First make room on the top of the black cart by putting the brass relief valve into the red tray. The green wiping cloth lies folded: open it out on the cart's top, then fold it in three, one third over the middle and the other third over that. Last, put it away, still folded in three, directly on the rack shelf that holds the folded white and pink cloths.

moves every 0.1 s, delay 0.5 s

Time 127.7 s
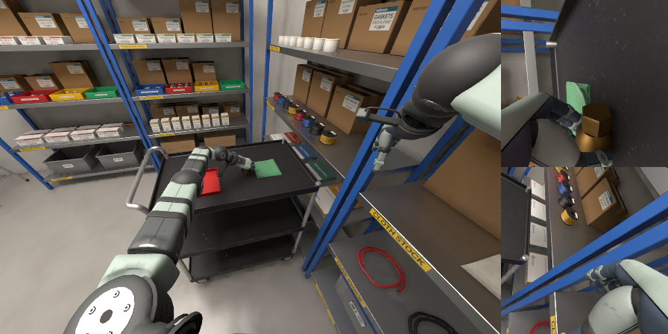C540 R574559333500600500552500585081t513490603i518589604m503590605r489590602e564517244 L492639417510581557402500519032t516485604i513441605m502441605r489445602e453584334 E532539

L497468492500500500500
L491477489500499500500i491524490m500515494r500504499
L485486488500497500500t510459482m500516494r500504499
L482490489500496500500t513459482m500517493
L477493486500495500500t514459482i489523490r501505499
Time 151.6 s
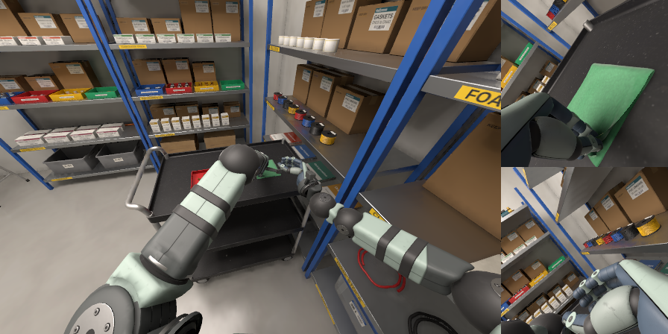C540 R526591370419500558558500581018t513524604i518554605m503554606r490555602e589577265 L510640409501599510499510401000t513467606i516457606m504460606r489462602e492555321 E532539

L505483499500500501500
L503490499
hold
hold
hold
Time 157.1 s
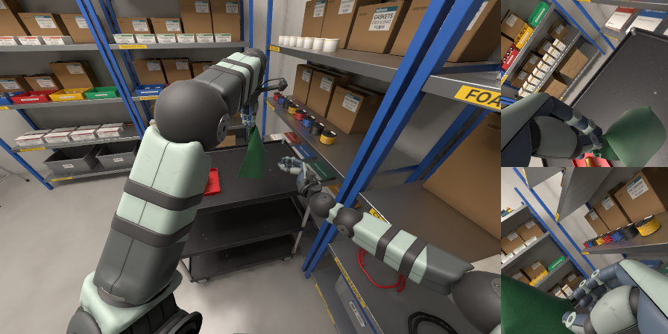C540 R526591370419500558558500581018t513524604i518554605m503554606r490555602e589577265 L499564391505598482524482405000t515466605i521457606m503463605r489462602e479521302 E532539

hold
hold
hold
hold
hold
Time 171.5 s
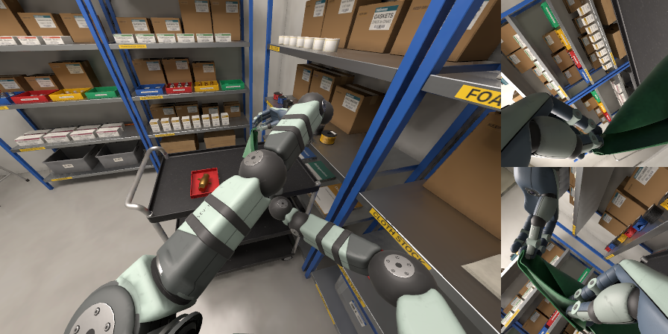C540 R502587373423469556559500581000t512534606i519541605m504541606r489538602e564584276 L503564383409537483518500402000t515465605i521456606m503463605r489462602e503552310 E532539

hold
L497499497500500496500
L494499496499500492500
R499500498 L491499496498501488500e493486500
L490500495498501485500e488484503
R499500498 L488500496498501482500e486482501
L488500496498501482500e488483499
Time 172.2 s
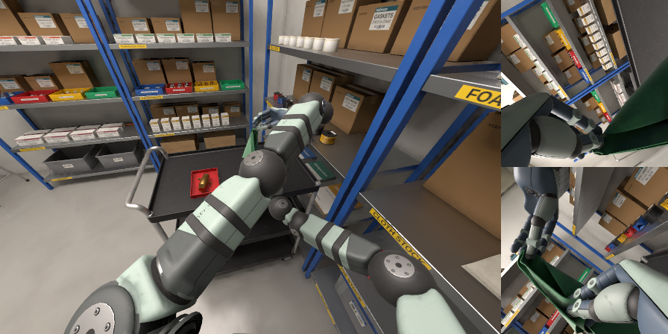C540 R502587373423469556559500581000t513535606i520542605m503539606r489538602e564584276 L503564383410539483518500402000t515465605i521456606m503463605r489462602e503551310 E532539

L489500496498501482500
R500499498 L490500496498501482500
L489500497498501482500
L489500497498501482500e490486497
R501498499 L490500497497501482500e493487494
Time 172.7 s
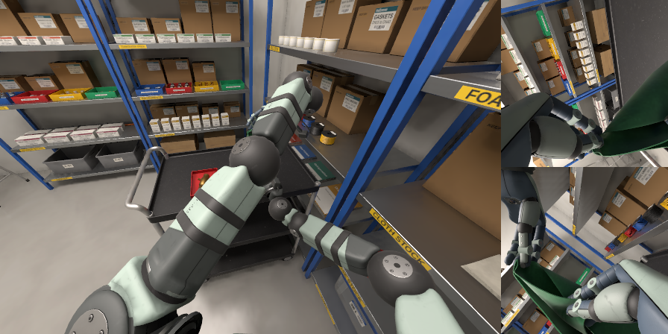C540 R501588373423469556559500581000t513535606i520542605m503539606r489538602e564585276 L498565382424562483515491402000t515465605i521456606m503463605r489462602e499542309 E532539

L490500497498501482500e494487493
R502497499 L490500497498501482500e493488494
R502496499499500500500 L490500497499502482500e492488495
R503495499 L491500498499502482500e490488495
R504494500498500500500 L491500499500503482500e487489498
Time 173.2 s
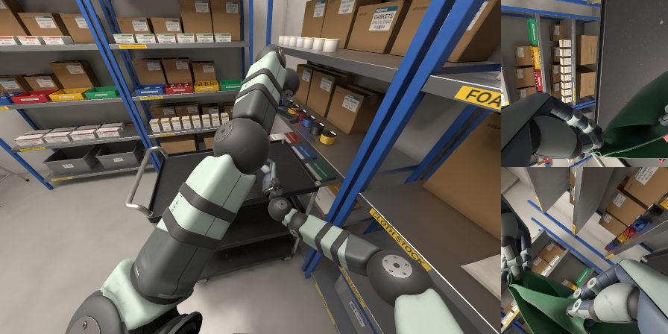C540 R501588373423469556559500581000t513535606i520542605m503539606r489538602e564585276 L494566382448583481509483402000t515465605i521457606m503463605r489462602e494534306 E532539

R505492501497501499500 L491500501500504483500e485489499
R506490501496501499500 L492501502501504483500e485490499
R508486502495501499500 L494501503503505483500
R511482504493502499500 L496501504505507484500
R513478505490503498500 L499500506507509486500
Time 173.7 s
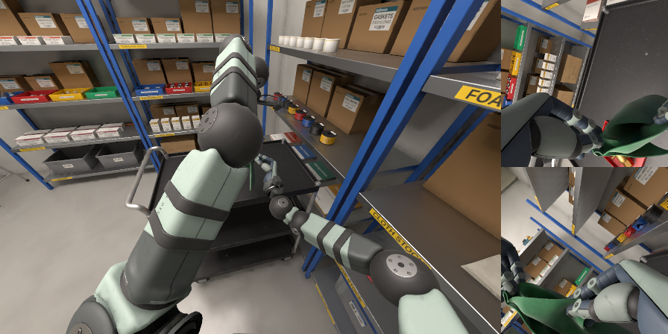C540 R502586374423470556559501581000t513535606i520542605m503539606r489538602e565583276 L489567382478595480499479402000t515465605i521457606m503463605r489462602e490527302 E532539

R516474507488503498500 L503500507508509487500
R517470508487503497500 L508499508509510488500
R518468508486503497500 L512499508508510488500
R519467509486504497500 L516500507506510486500
R519468509486504497500 L520500506504510485500
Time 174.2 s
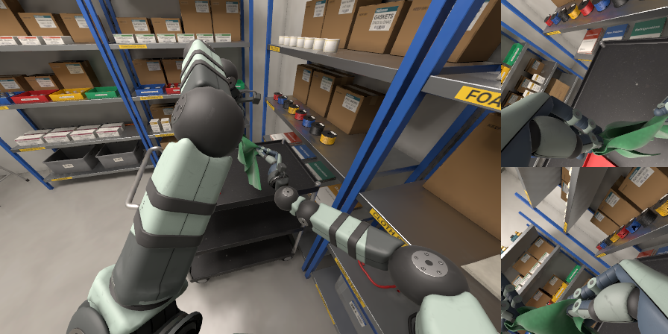C540 R507579376424479562561509578000t513535606i520542605m503539606r489538602e571575274 L488568385505599487482488402000t515465605i521457606m503463605r489462602e484523301 E532539

R518470508486503497500 L523499505503510485500
R518472507487503497500 L523498503502509486500
R515476505489503498500 L520498501502507489500
R511482503492502499500 L515499500502505492500
R506490500 L508500499501503495500
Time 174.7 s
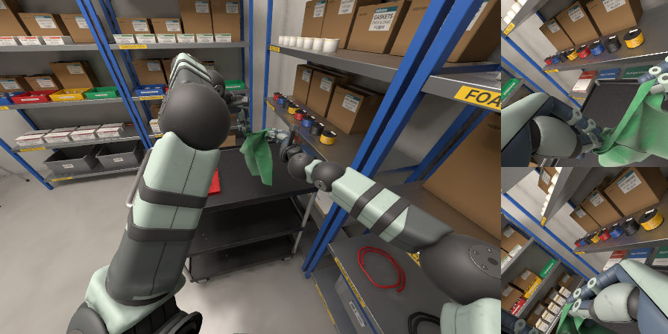C540 R516563382427499569566525571000t513535606i520542606m503539606r489538602e571560272 L496568390528596496464507407000t515465605i521457606m503463605r489462602e478523305 E532539

hold
R502498498500501500500
L500501498
hold
hold
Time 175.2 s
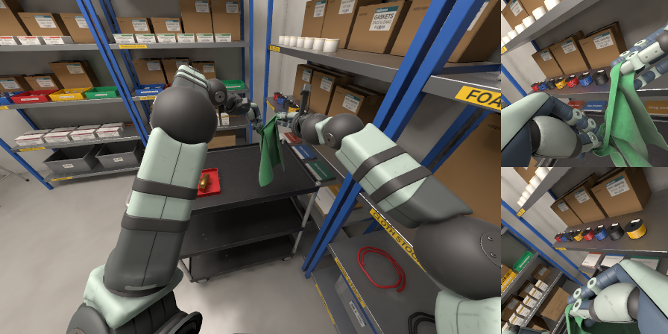C540 R523553386430514570570534563000t512535606i520542605m503539606r489538602e562550272 L505567392545589495456518412000t516464605i521456606m503463605r489462602e474524309 E532539

hold
hold
hold
hold
hold
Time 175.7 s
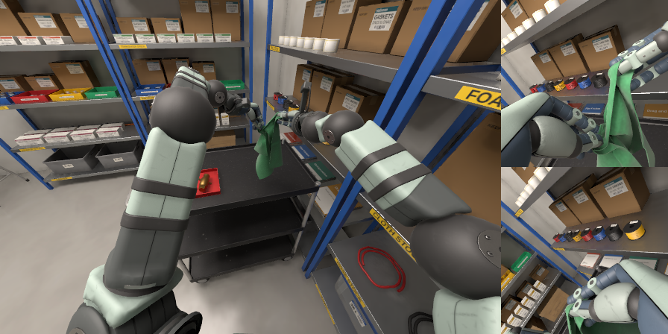C540 R523553386431514571570534562000t512535606i520542605m503539606r489538602e561550272 L506567392546589495456518412000t516464605i521456606m503463605r489462602e474525309 E532539

Lt499484493i495511495m501500498r500497500
Lt498500498i496500499m500489501r499490501
Lt497514499i497489499m500484501r499484500
Lt497518500i499485499m500481501r500484500
Lt497518501i499488499m500486500
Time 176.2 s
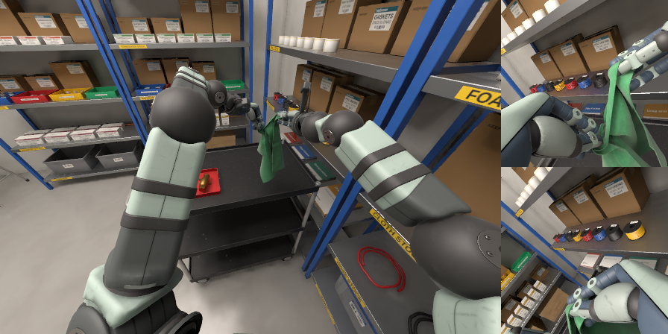C540 R523553386431514571570534563000t512535606i520542605m503539606r489538602e561550272 L506567392546589495456518412000t516464605i521456606m503463605r489462602e473525309 E532539

Lt499508501i500494500r501494500
Lt500502500m500498500
Li500501500
hold
hold
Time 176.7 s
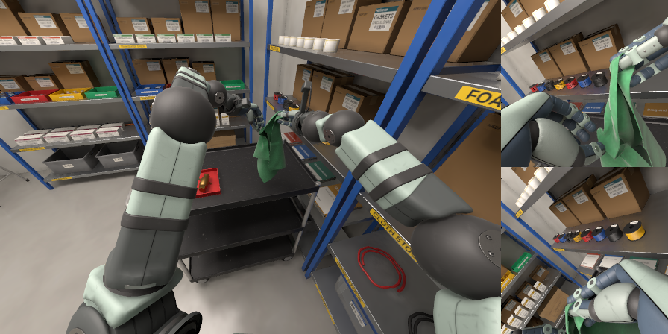C540 R523553386431514571570534562000t513535606i520542605m503539606r489538602e561550272 L505568392545589495456517412023t512478604i518441606m503443605r489444602e474525309 E532539

hold
hold
hold
L502499498
hold
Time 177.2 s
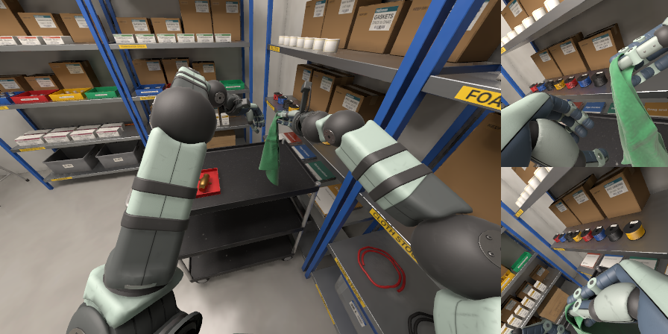C540 R523553386431514571570534563000t513535606i520542605m503539606r489538602e561550272 L505568392545589495456517412026t513480604i517441605m503441605r489441603e474525309 E532539

hold
hold
hold
L492503497501501500500t500502500i500498500m500497500r500497500
L483507495503503499500t500504500i500496500m500495500r500495500e487498502
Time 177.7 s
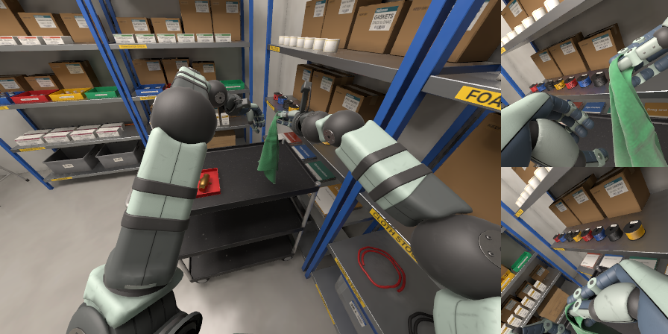C540 R523553386430514571570534563000t513535606i520542605m503539606r489538602e561550272 L506568392545589495456517412026t513480604i517441605m503441605r489441603e474525309 E532539

L477511493504504498500t500504500e479495501
L475512492504505498500e478497502
L478510492504504498500e480499504
L483508494503503498500e482500503
L491504496502502499500e488501503
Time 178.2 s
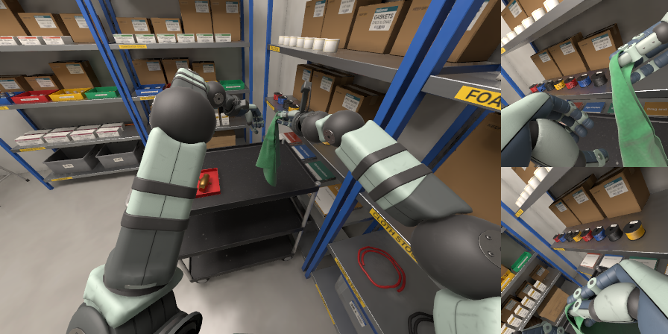C540 R523553386430514571570534563000t513535606i520542605m503539606r489538602e561550272 L502570392545589496454519413030t513482604i517439605m503439605r489439603e471524309 E532539

hold
L501499498
hold
hold
hold
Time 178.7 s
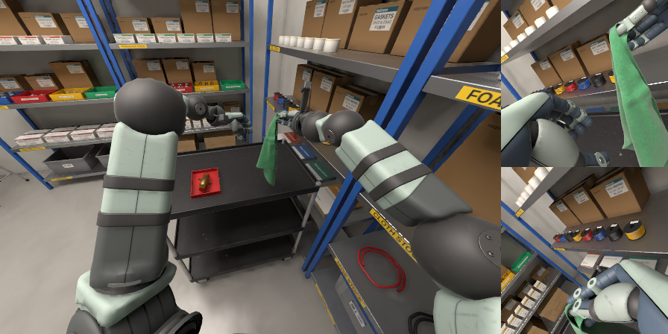C540 R523553386431514571570534562000t513535606i520542605m503539606r489538602e561550272 L492575389549587498450526418035t512484604i518437605m503437605r489436603e462522309 E532539

hold
hold
hold
hold
hold
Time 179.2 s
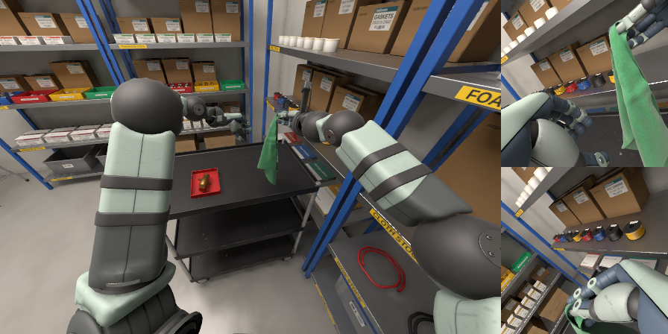C540 R523553386430514571570534563000t513535606i520542605m503539606r489538602e561550272 L492575389548587498449526418035t512484604i517437605m503436605r489436603e462522309 E532539

hold
hold
hold
hold
hold
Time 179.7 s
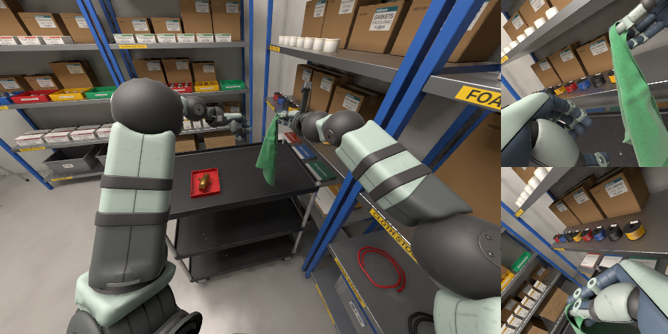C540 R523553386430514571570534563000t513535606i520542605m503539606r489538602e561550272 L492575389548587498450526418035t512484604i517437605m503436605r489436603e462522309 E532539

hold
hold
hold
hold
hold
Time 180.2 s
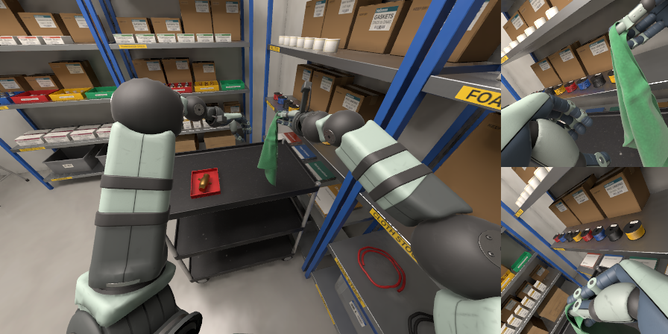C540 R523553386430514571570534563000t513535606i520542605m503539606r489538602e561550272 L492575389548587498450526418035t512484604i518437605m503436605r489436603e462522309 E532539

hold
hold
hold
hold
hold
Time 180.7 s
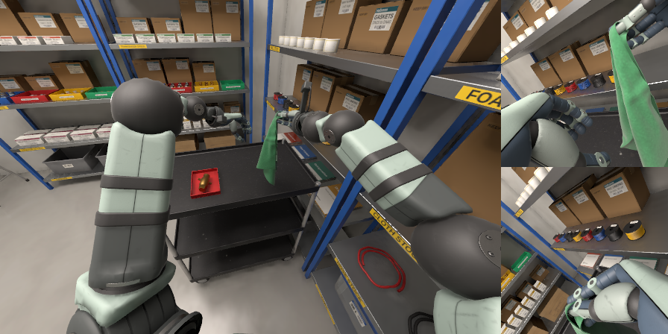C540 R523553386430514571570534563000t513535606i520542605m503539606r489538602e561550272 L492575389548587498450526418035t512484604i517437605m503436605r489436603e462522309 E532539

hold
hold
hold
hold
hold
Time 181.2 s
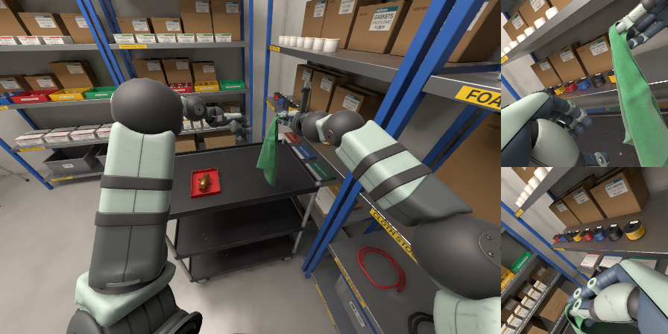C540 R523553386430514571570534563000t513535606i520542605m503539606r489538602e561550272 L492575389548587498450526418035t512484604i518437605m503436605r489436603e462522309 E532539

hold
hold
hold
hold
hold
hold
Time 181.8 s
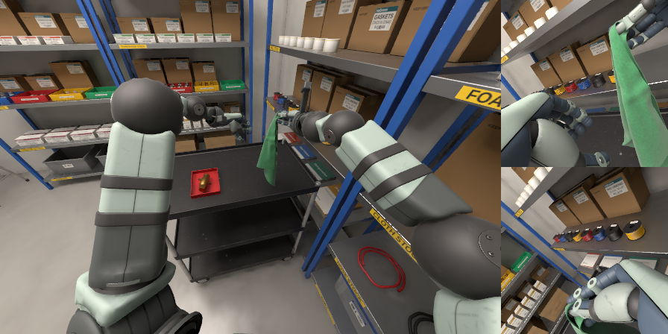C540 R523553386430514571570534563000t513535606i520542605m503539606r489538602e561550272 L492575389548587498450526418035t512484604i518437605m503436605r489436603e462522309 E532539

hold
hold
hold
Le495500501
Le485497498
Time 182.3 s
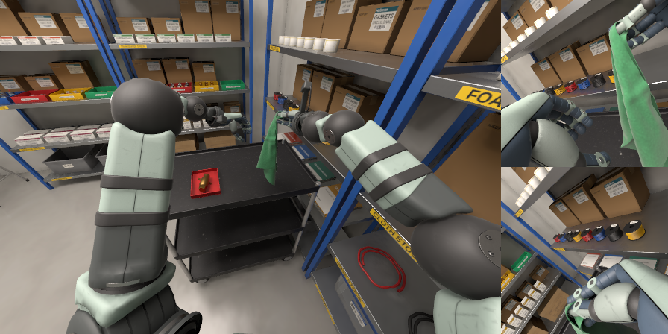C540 R523553386430514571570534563000t513535606i520542605m503539606r489538602e561550272 L492575389548587498450526418035t512484604i517437605m503436605r489436603e462522309 E532539

Le477496496
L499499498e474497496
Le474498497
Le474500497
Le474502498
Le475504499
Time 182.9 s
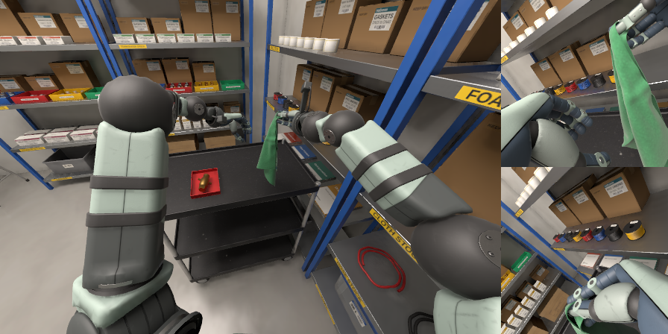C540 R523553386431514571570534562000t513535606i520542605m503539606r489538602e561550272 L492575389548587498449526418035t512484604i518437605m503436605r489436603e456520308 E532539

Le475505500
Le476507501
Le477509502
Le477512503
L500499499e478513504
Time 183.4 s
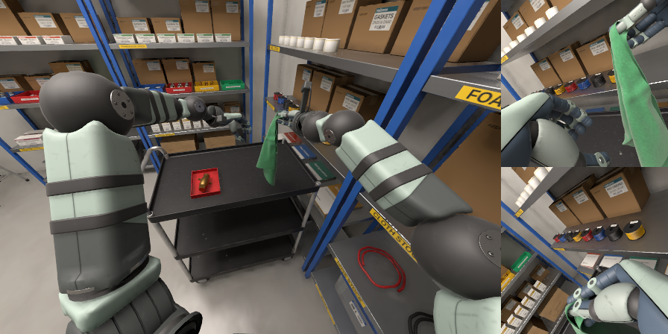C540 R523553386430514571570534563000t513535606i520542605m503539606r489538602e561550272 L493575389549587498449526418035t512484604i517437605m503436605r489436603e442520305 E532539

Le480514505
Le482515506
Le484517506
L500499498500499501500e485518507
Le487518508
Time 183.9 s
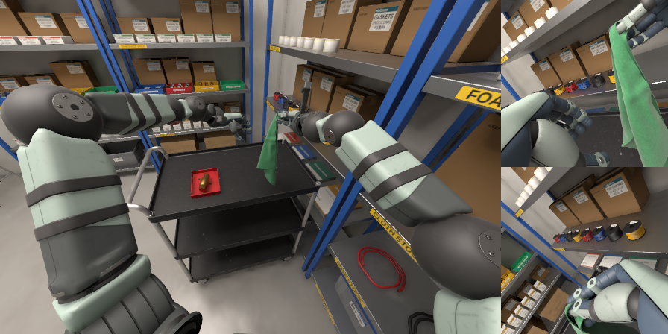C540 R523553386430514571570534563000t513535606i520542605m503539606r489538602e561550272 L493575389549587497449526418035t512484604i517437605m503436605r489436603e429524305 E532539

L501499498e489518509
Le491519510
Le493519510
Le495519510
Le496518510
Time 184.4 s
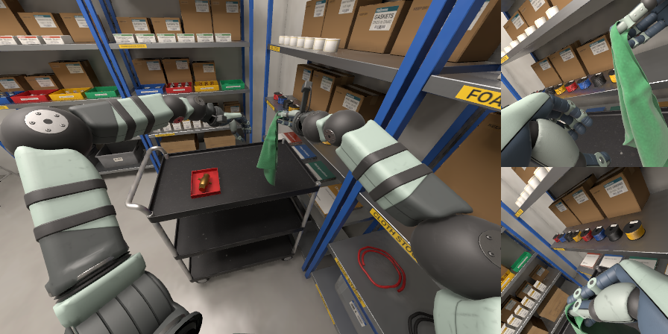C540 R523553386431514571570534562000t513535606i520542605m503539606r489538602e561550272 L493575389548588498450526417035t512484604i517437605m503436605r489436603e420533308 E532539

Lt500499500i500501500m500502500r500502500e498517510
L502500496500498499500t500495500i500505500m500505500r500505500
L504502493500494498500m500505500r500506500
R501499497 L507503489500490496500t500495500i500505500m500506500r500506500
L508504486500486494500t500496500i500504500
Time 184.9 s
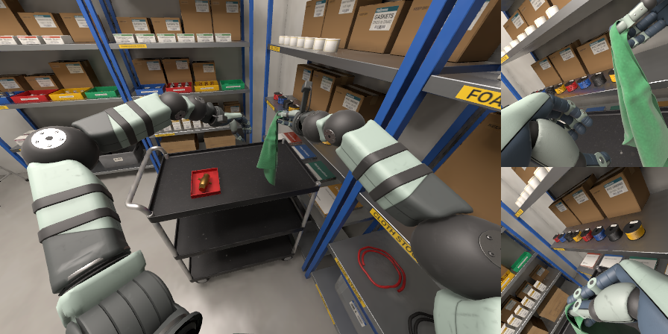C540 R523553386430514571570534563000t513535606i520542605m503539606r489538602e561550272 L493575389548588498450525417035t512484604i517437605m503436605r489436603e415543312 E532539

L509505484500483493500m500501499e491511499
L510506483500482493500t500501500i500501500m500501500e494510501
L511507483500483494500t500500499i500501500
L511507483500483494500t501493499i500505499m500503500
L511506483500482493500t500499500i501500500m500501500
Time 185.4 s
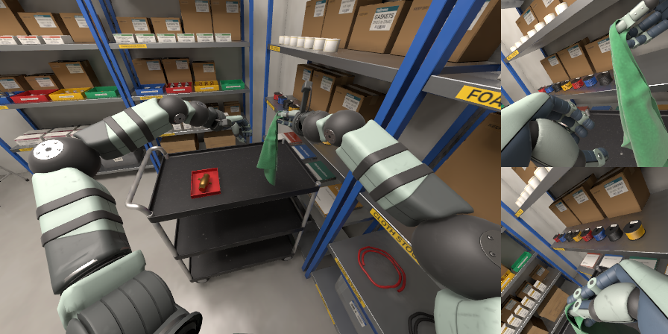C540 R523553386430514571570534563000t513535606i520542605m503539606r489538602e562550272 L495576386553585505463527411022t513478604i517443605m503444606r489444603e411548312 E532539

L511506483500482493500i500499500
L511507483500482493500m500499500
L512507483499482493500
L512507483499482493500
L512507483500482493500
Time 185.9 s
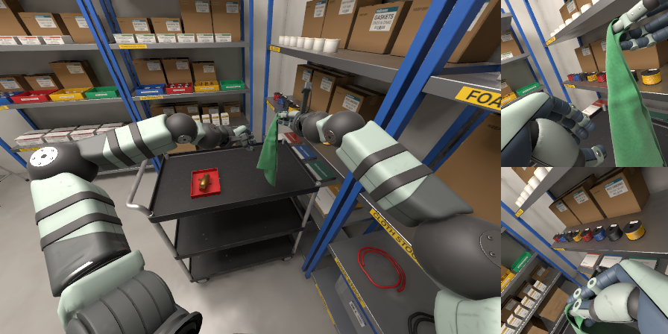C540 R523553386430514571570534563000t513535606i520542605m503539606r489538602e562550272 L501580378558578523498530405015t513474604i518447605m503446605r489444603e411548312 E532539

L513507484500482493500e561466498
L513507486499482493500e569465490
L512507488499482493500e573469482
L511507491500481493500e572478479
L511507493500481493500e567488478
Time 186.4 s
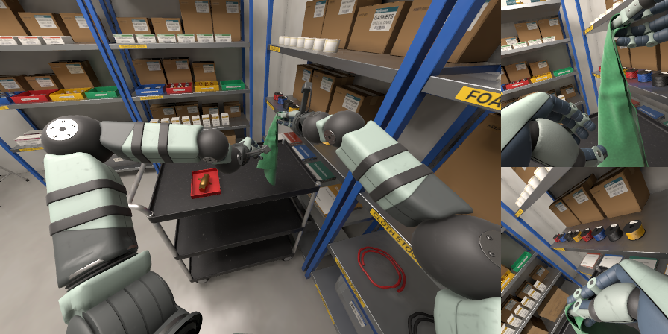C540 R523553386430514571570534563000t513535606i520542605m503539606r489538602e562550272 L506584371556571542533528410019t513477604i517445605m503445605r489444603e430533314 E532539

L511507496500482493500e560495478
L511507498500482493500e554501479
L511508499500482493500e549506480
L511508500499482493500e545510481
L511508501499482493500e541513483
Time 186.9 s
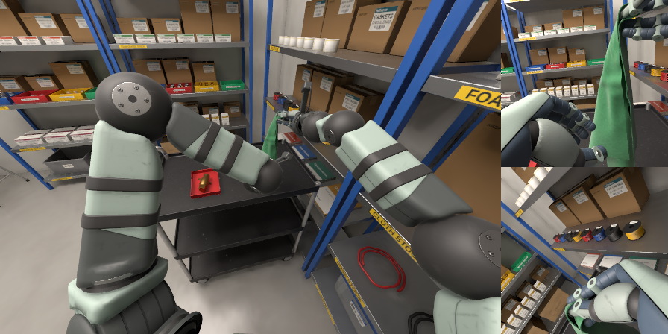C540 R523553386430514571570534563000t513535606i520542605m503539606r489538602e561550272 L512588366547565559564521426019t513477604i517445605m503445605r489444603e466519305 E532539

L511507502500482493500e535517490
L511508503500482494500
L511507503500483494500
L510507503500485494500
L507505502500488495500
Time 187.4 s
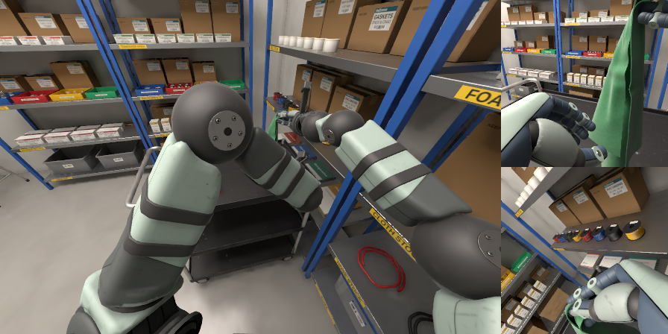C540 R523553386431514571570534563000t513535606i520542605m503539606r489538602e561550272 L517592367533560573587511452019t513477604i517445605m503445605r489444603e491522294 E532539

L505503500500492497500
L502501499500495498500
L500500499
L500500499500500500500
hold
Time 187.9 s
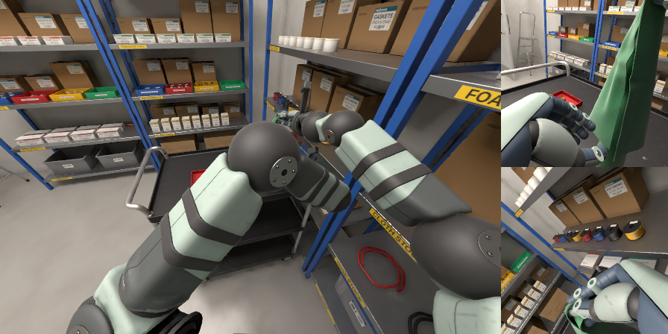C540 R523553386430514571570534562000t513535606i520542605m503539606r489538602e560550272 L522596370516558580598501479019t513477604i517445605m503445605r489444603e503532294 E532539

hold
hold
L499499499
hold
hold
L501505505
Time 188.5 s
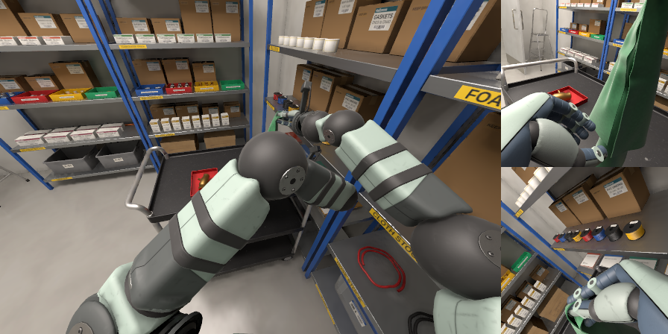C540 R523553386430514571570534563000t513535606i520542605m503539606r489538602e561550272 L523597370514558580599499483019t513477604i517445605m503445605r489444603e505534294 E532539

L504510510
L505512512501500500500
L504510510
L502505505
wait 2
L500499499
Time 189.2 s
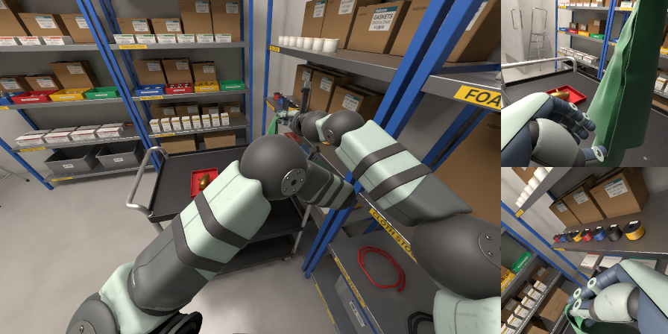C540 R523553386431514571570534563000t513535606i520542605m503539606r489538602e561550272 L524600373514558580599500483019t513477604i517445605m503445605r489444603e507538296 E532539

hold
L500500499
hold
hold
hold
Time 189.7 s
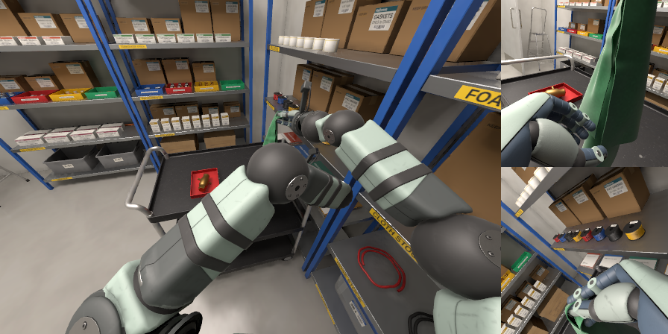C540 R523553386430514571570534563000t513535606i520542605m503539606r489538602e561550272 L525602375514557581599500483019t513477604i517445605m503445605r489444603e508540297 E532539

hold
L501502503500500501500
L502505507
L503507509
L502507509
L501507509
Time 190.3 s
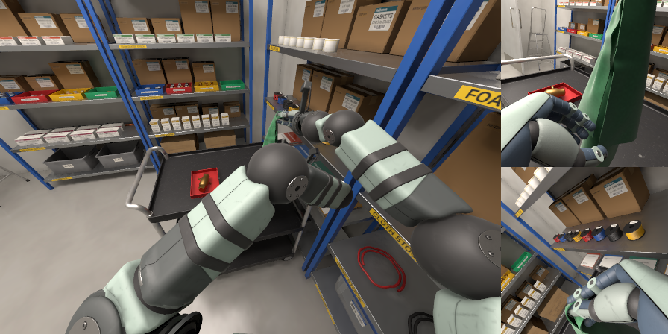C540 R523553386430514571570534563000t513535606i520542605m503539606r489538602e561550272 L525602376514557581599500483019t513477604i517445605m503445605r489444603e508541297 E532539

L501506509
L501506509
L501505508
L501503504
hold
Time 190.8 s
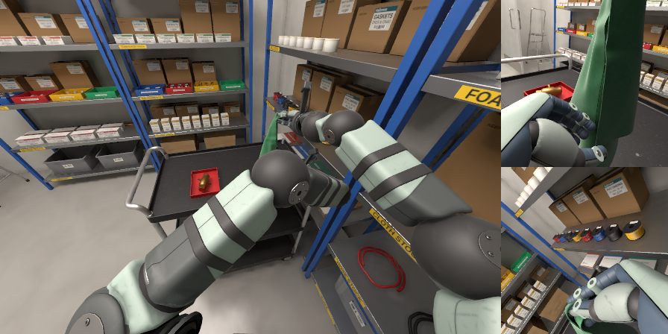C540 R523553386430514571570534562000t513535606i520542605m503539606r489538602e560550272 L526605380513558581599501483019t513477604i517445605m503445605r489444603e510546299 E532539

hold
hold
hold
hold
hold
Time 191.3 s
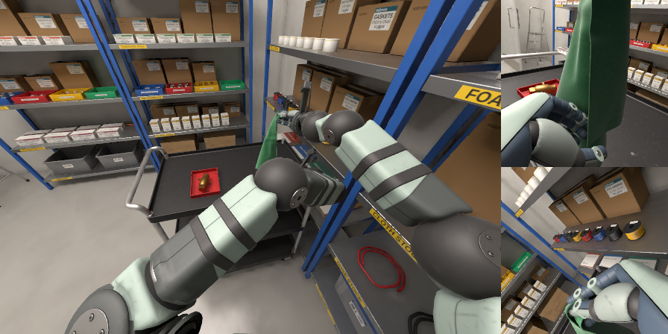C540 R523553386430514571570534563000t513535606i520542605m503539606r489538602e561550272 L527608384513557581599501483019t513477604i517445605m503445605r489444603e510550301 E532539

hold
hold
hold
hold
hold
L497500501
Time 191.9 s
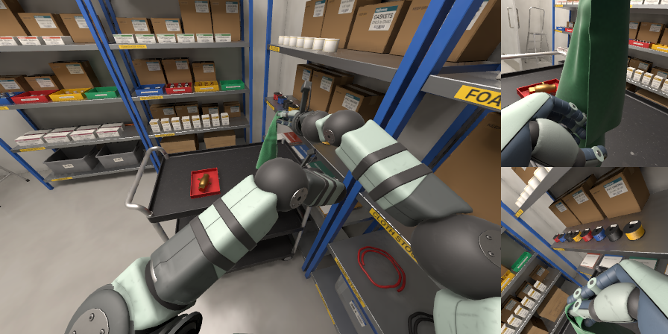C540 R523553386430514571570534563000t513535606i520542605m503539606r489538602e561550272 L527608384513557581599501483019t513477604i517445605m503445605r489444603e510550301 E532539

L494501503
L493502503500500499500
L494501503
L496500501
hold
hold
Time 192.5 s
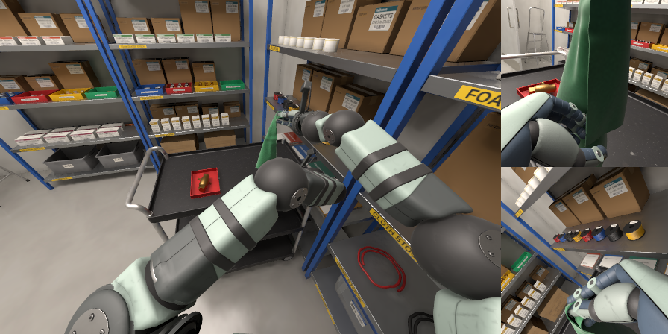C540 R523553386430514571570534563000t513535606i520542605m503539606r489538602e561550272 L526608385513557581599501483019t513477604i517445605m503445605r489444603e510550302 E532539

hold
hold
hold
hold
hold
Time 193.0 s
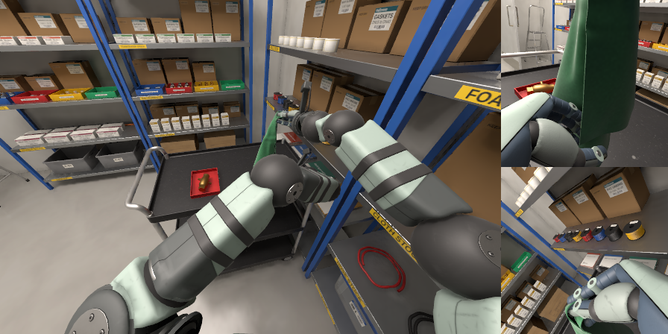C540 R523553386430514571570534563000t513535606i520542605m503539606r489538602e561550272 L524609386514557581599500483019t513477604i517445605m503445605r489444603e509550303 E532539

hold
hold
hold
hold
hold
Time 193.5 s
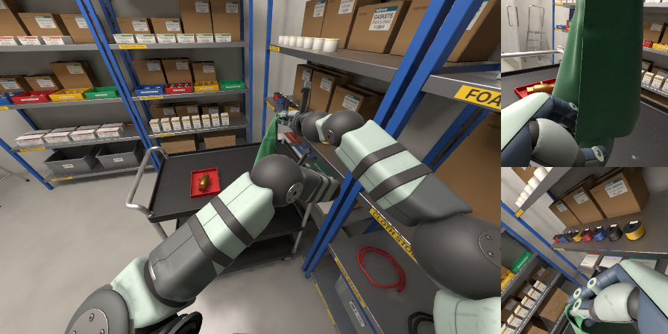C540 R523553386430514571570534563000t513535606i520542605m503539606r489538602e561550272 L524609386514557581599500483019t513477604i517445605m503445605r489444603e509550303 E532539

hold
L499497500
L498495501t500499500i500502500m500502500r500503500
L498496501t500496500i500505500m500505500r500506500
Lr500506500
Lt500496500i500505500m500505500r500506500
Lt500496500i500505500m500505500r500506500
Li500505500m500505500r500506499
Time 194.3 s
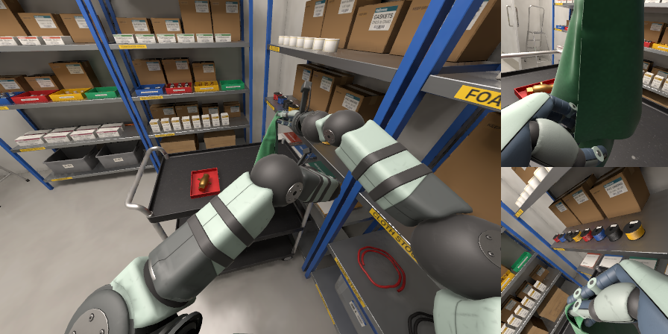C540 R523553386430514571570534563000t513535606i520542605m503539606r489538602e561550272 L524608387514557581599500483019t513477604i517445605m503445605r489445603e509549303 E532539

Lt500496500i500506500m500505500r500506499
Lt500496501i500506500m500506500r500506500
Lt500496500i500506499m500506500r500505500
Lt500495500i500506498m500506500r500504500
Lt500493500
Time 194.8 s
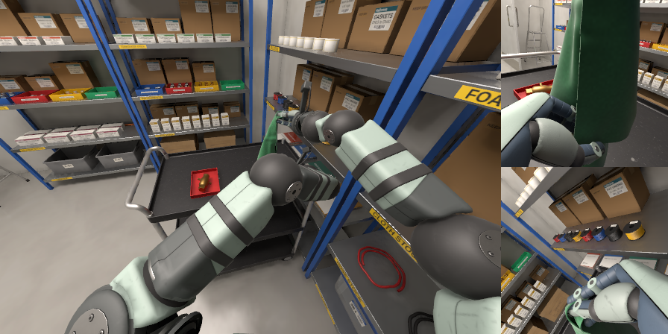C540 R523553386430514571570534563000t513535606i520542605m503539606r489538602e561550272 L524608387514557581599500483005t513471604i517453606m503453605r489455602e508549303 E532539

hold
Lt501489497i499506498m501505498
Lt502481492i498512495m501507496
Lt502474489i498515493m502509495
hold
